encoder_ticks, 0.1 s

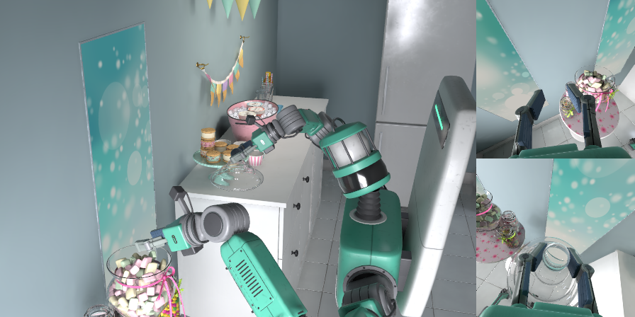R joints 127 49 101 121 82 84 63, 474 -191 371, 80 18 -57, 22 -98 0, 33. L joints 152 77 72 106 98 65 18, 500 451 416, 86 -25 -44, -28 -96 0, 41. Torso joints 218. Base. Camera 57 1421 1016, 23 -90 -36, -97 -24 0
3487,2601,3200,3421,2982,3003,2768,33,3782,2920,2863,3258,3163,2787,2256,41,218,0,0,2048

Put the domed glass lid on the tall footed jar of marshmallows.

3488,2601,3201,3421,2983,3004,2767,0,3782,2920,2863,3259,3163,2788,2257,41,219,1,16,2047
